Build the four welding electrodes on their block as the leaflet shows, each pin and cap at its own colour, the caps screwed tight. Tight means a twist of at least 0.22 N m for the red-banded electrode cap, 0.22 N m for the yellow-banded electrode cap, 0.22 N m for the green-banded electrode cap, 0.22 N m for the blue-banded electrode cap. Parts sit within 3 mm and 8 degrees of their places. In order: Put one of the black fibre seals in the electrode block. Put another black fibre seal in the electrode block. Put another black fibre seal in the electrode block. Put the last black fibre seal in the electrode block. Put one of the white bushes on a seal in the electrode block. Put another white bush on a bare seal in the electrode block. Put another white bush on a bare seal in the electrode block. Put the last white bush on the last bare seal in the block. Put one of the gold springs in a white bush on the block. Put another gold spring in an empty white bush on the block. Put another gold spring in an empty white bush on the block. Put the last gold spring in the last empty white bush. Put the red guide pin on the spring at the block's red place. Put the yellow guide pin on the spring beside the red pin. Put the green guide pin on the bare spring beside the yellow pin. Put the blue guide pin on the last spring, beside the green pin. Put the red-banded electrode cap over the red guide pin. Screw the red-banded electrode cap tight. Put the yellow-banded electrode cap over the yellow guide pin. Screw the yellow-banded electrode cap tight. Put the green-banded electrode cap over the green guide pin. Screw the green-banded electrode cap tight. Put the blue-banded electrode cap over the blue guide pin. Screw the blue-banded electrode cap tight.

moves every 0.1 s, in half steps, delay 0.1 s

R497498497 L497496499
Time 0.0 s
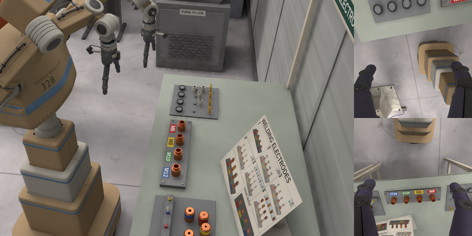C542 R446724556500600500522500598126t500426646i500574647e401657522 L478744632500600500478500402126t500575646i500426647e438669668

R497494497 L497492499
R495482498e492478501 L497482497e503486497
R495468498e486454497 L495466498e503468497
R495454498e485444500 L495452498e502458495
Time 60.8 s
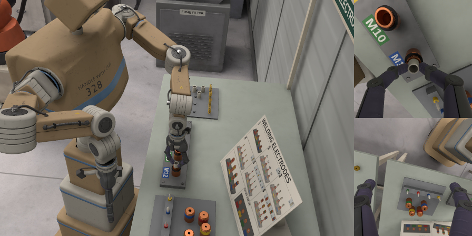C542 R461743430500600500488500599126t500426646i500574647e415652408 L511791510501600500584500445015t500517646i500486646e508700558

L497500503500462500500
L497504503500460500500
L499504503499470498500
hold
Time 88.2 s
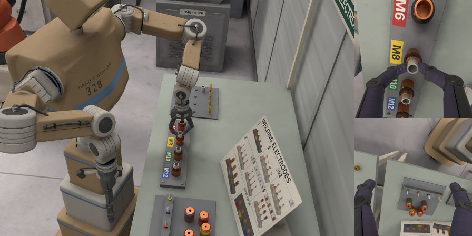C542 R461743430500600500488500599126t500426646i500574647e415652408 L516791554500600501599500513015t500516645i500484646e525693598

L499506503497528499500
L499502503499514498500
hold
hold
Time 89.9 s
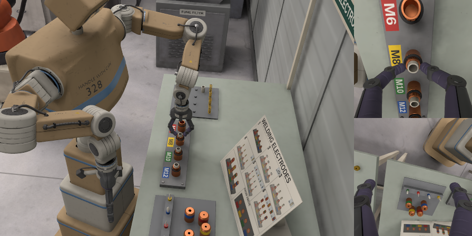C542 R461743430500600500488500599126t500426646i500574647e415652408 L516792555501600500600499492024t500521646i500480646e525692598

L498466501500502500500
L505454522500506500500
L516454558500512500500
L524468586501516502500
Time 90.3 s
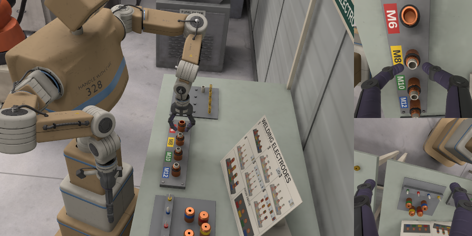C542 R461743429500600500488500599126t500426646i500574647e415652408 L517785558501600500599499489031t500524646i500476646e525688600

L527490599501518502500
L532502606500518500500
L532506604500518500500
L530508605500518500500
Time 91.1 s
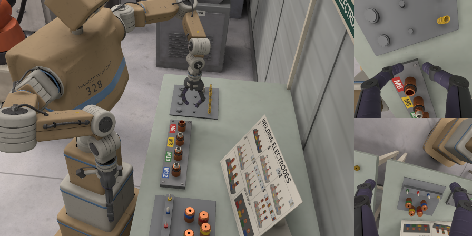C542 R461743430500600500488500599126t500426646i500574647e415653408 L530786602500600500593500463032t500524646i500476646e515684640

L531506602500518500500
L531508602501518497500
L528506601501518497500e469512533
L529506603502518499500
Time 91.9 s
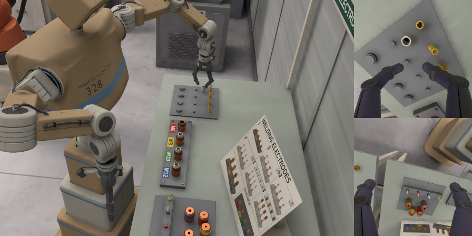C542 R461743430500600500488500599126t500426646i500574647e415653408 L544790646499600499580500440032t500524646i500476646e502686656

L509506537
L506506524502502499500
L503504512
L499502503
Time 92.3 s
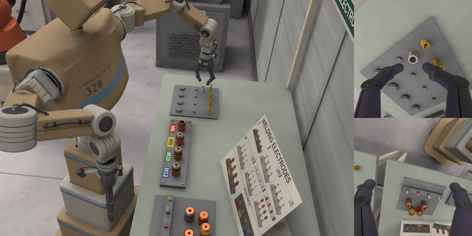C542 R461743430500600500488500599126t500426646i500574647e415653408 L546792653499600500578500437032t500524646i500476646e503687655

hold
hold
hold
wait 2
L496494495
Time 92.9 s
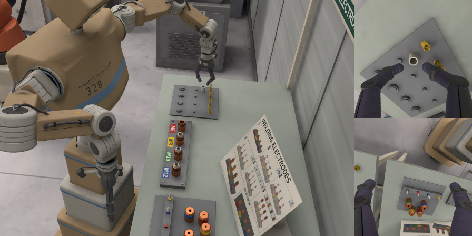C542 R461743430500600500488500599126t500426646i500574647e415653408 L546792654500600500578500437032t500524646i500476646e503688655

hold
L497496497
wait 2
L497508499
L497520499
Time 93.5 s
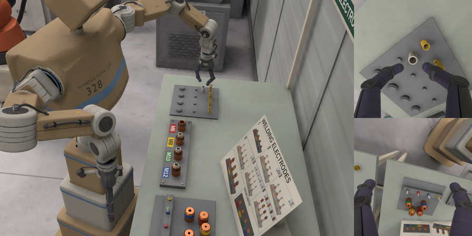C542 R461743430500600500488500599126t500426646i500574647e415653408 L546792653500600500578500437032t500524646i500476646e503688655

L497526499
L497526499
L497522499
L497514499499500498500t500495500i500506500
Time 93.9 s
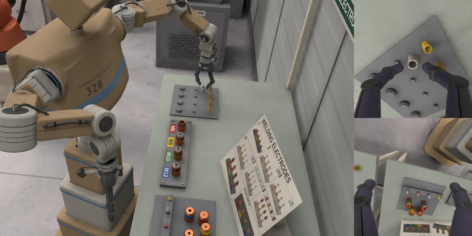C542 R461743430500600500488500599126t500426646i500574647e415653408 L546798653499600500578501437032t500524646i500476646e505691652

L497506499t500499500i500502499
L497500499t500496499i500507498
Lt500496500i500505500
Lt500496501i500503501
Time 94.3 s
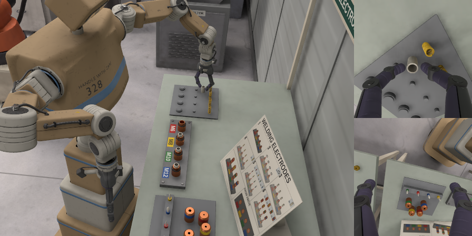C542 R461743430500600500488500599126t500426646i500574647e415653408 L546801653500600500578500437025t500522645i500480646e505692652

Li500502501
Lt500496501i500504501
Lt500497499i500505499
Lt500494498i500509497
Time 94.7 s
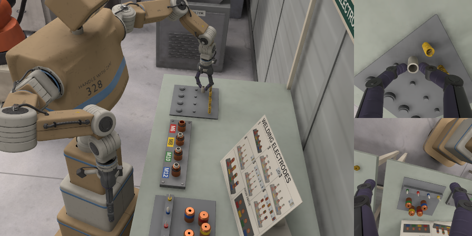C542 R461743430500600500488500599126t500426646i500574647e415653408 L546801653500600500578500437017t500517647i500483647e505692652

Lt500492496i500513494
hold
L497494499t500491496i500513495
L497476499t500491497i500512496
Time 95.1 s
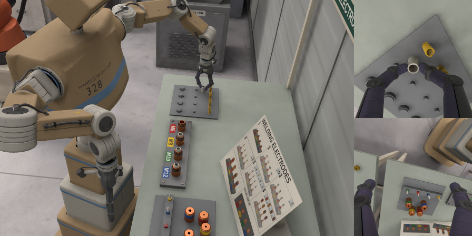C542 R461743430500600500488500599126t500426646i500574647e415653408 L546801653500600500578500437015t500516646i500485646e505692652

L494458492498500501500
L483448460495500504500
L472450429494500507500
L466462410492500508500
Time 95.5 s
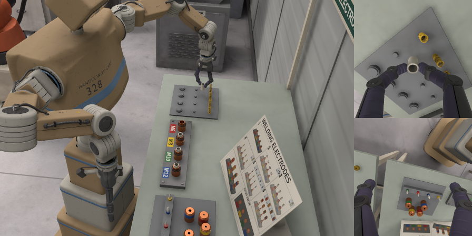C542 R461743430500600500488500599126t500426646i500574647e415653408 L545794650499600498578500437015t500516646i500485646e503688655

L462476401492500506500
L460482397492500506500
L461484399491500508500
L459484396491500508500
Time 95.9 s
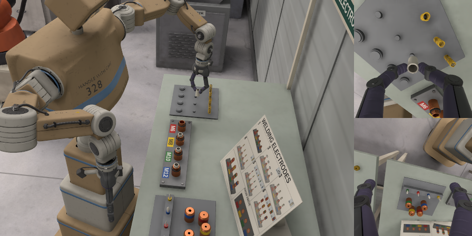C542 R461743430500600500488500599126t500426646i500574647e415653408 L537788626495600492578499437015t500516646i500485646e502686656

L460484397491500508500
L461484399491500508500
L462484401492500506500
L458484398492500506500
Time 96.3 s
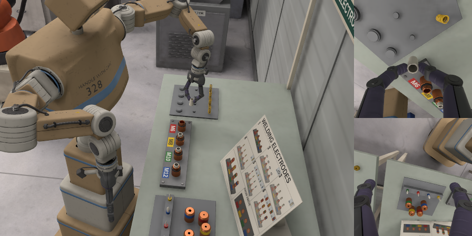C542 R461743430500600500488500599126t500426646i500574647e415653408 L529785607490599487578500438015t500516646i500485646e507687651

L461484404491500508500e533502455
L466490417492500506500e531498456
L473496433493500505500e525504461
L480502454
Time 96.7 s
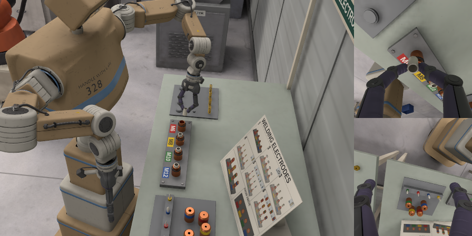C542 R461743430500600500488500599126t500426646i500574647e416652408 L522783586485597482578500438015t500516646i500485646e513687642

L487506471496500502500
L494508485
L497506497
hold
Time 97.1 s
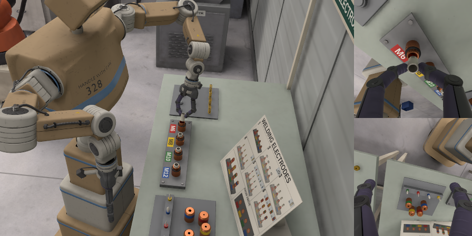C542 R461743430500600500488500599126t500426646i500574647e415652408 L519784579484597480578500438015t500516646i500485646e516689638

hold
Li500514495
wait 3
L498498501
hold
L499498503
hold
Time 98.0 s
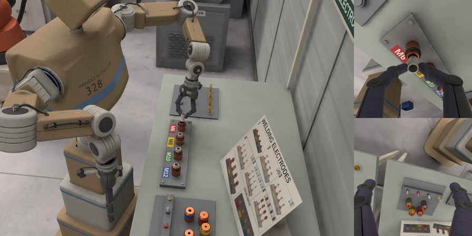C542 R461743430500600500488500599126t500426646i500574647e415652408 L519785579484596479578500438014t500516646i500485646e516690638

hold
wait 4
L496500500
L495504498
L495506498
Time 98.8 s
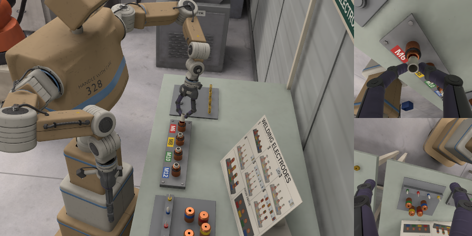C542 R461743430500600500488500599126t500426646i500574647e415652408 L519785579484596479578500438014t500516646i500485646e516690638

L497506499
L498504501
L499502503
L499502503
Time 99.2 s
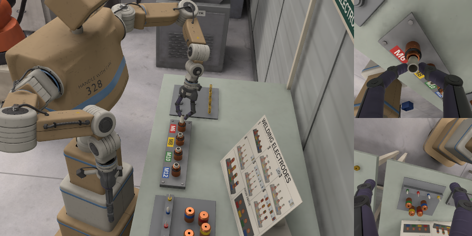C542 R461743430500600500488500599126t500426646i500574647e415652408 L519787578484596479578500437014t500516646i500485646e516691637

L499500503502500499500
L498500501505500496500
L497500497508500492500
L494500496511500491500
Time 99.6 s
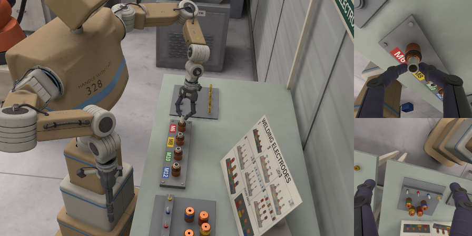C542 R461743430500600500488500599126t500426646i500574647e415652408 L519788579485597481578500438014t500516646i500485646e516691636

L493500494515500489500
L492502492519500488500
L492502492518500486500
L493502494514500487500
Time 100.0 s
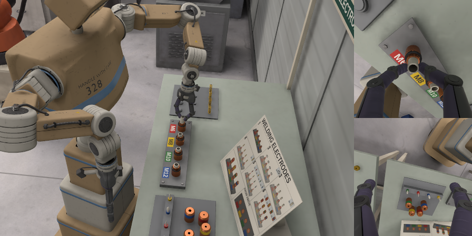C542 R461743430500600500488500599126t500426646i500574647e416652408 L518788578491599490578500438014t500516646i500485646e520691630

L494504496511500491500
L495506498509492496500
L496506500504476498500
L498504501500464500500
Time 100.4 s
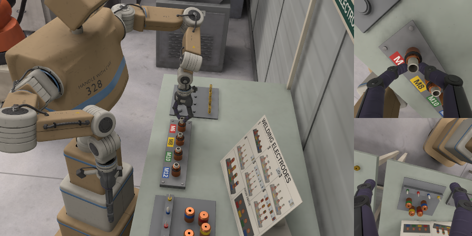C542 R461743430500600500488500599126t500426646i500574647e415652408 L518790577499600501580501439014t500516646i500485646e522692622

L498500501500462500500
L498500501500462500500
L498500501500462500500
L499500503500462500500
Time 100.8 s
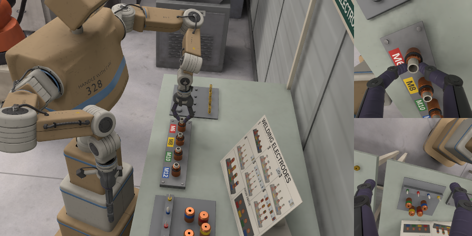C542 R461743430500600500488500599126t500426646i500574647e415652408 L517791577499600501593501463014t500516646i500485646e522694622

L499500503500462500500e501498497
L498500501500462500500
L498504501500460500500
L498504501500470500500
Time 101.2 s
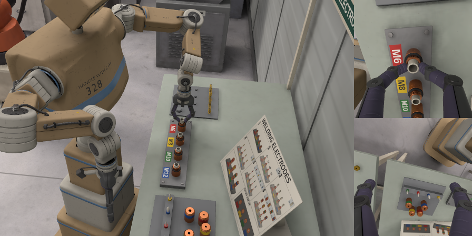C542 R461743430500600500488500599126t500426646i500574647e415652408 L518791577499600500600501492014t500516646i500485646e522694622

L498502501499486498500
hold
hold
Lt500494498i500510496
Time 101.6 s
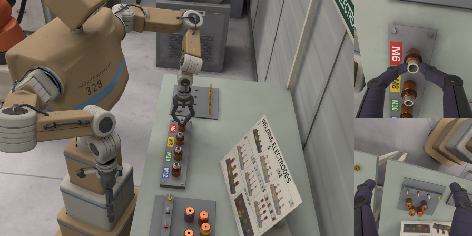C542 R461743430500600500488500599126t500426646i500574647e415652408 L518792577499600500600501506014t500516646i500485646e521695623

Lt500498499i500504499
Lt500501500i500499500
Lt500503500i500497500
Lt500505500i500495500
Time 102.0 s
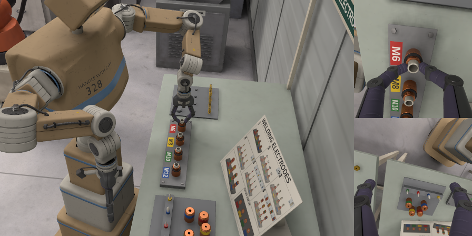C542 R461743430500600500488500599126t500426646i500574647e415652408 L518792577499600500600501506016t500517646i500484647e521695623

Lt500505500i500494500
hold
Lt500501500i500497500
L498494501t500499500i500501500
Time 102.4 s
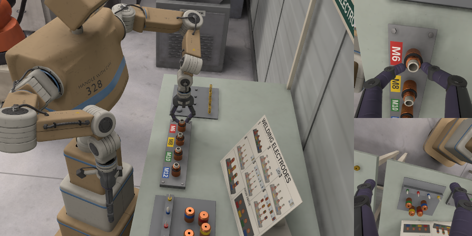C542 R461743430500600500488500599126t500426646i500574647e415652408 L518792577499600500600501506026t500522646i500480647e521695623

L498478501i500501500
L502462506
L521456524
L540460544
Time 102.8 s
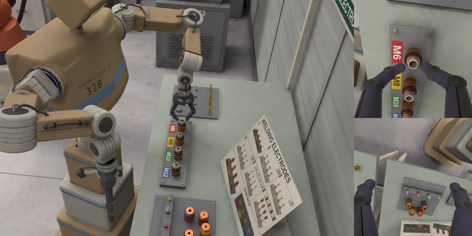C542 R461743430500600500488500599126t500426646i500574647e415652408 L518788577499600500600501506026t500522646i500479647e521693624

L555478557
L563498566
L567510569
L567512569
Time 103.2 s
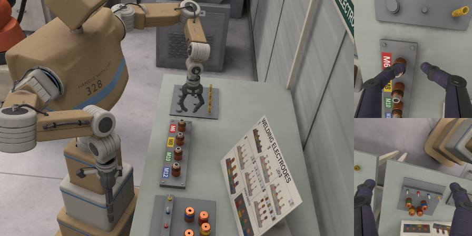C542 R461743430500600500488500599126t500426646i500574647e415652408 L527783586499600500600501506026t500522646i500479647e518689634

L563512566
L561510565501500497500
L552510556
L542510543
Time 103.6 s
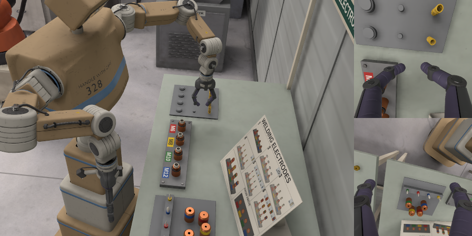C542 R461743430500600500488500599126t500426646i500574647e415652408 L544787603499600500600501506026t500522646i500479647e515689639

L530508529
L517506519
L507506510
L502504504
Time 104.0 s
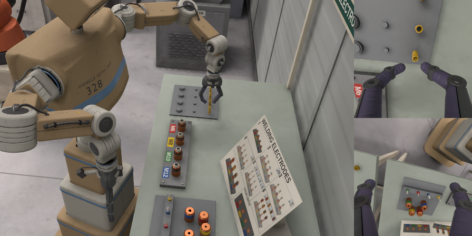C542 R461743430500600500488500599126t500426646i500574647e415652408 L551789610499600500600501506026t500522646i500479647e516690638

hold
hold
hold
hold
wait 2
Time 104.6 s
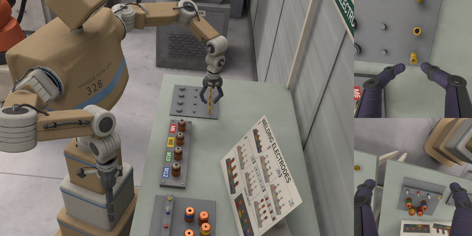C542 R461743430500600500488500599126t500426646i500574647e415652408 L552790611500600500600500506026t500522646i500479647e516690638

hold
L497508499
L499520498e508508483
L499526498e509510481
L501526497
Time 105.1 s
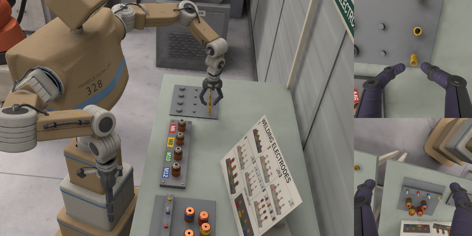C542 R461743430500600500488500599126t500426646i500574647e415652408 L552793611499600500600501506026t500522646i500479647e516691637

L497520499
L496514502t500495500i500506500
L498508501499500498500i500510500
L497502499t500495500i500505500
